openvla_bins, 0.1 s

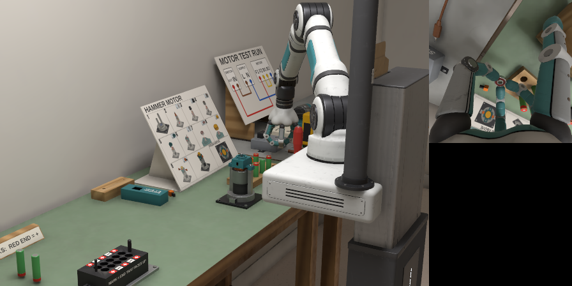R 242 11 2397, -2 93 36, -73 24 -65, 18, tips 0 -17 132, 100 -33 139, 10 14 132, -10 14 131, -99 -32 140. Base. Camera 1594, 0 -96 -27

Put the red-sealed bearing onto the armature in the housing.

120 112 127 134 128 129 24 128 128 128 126 128 129 128 128 128 128 128 128 128 128 128 128 128 128
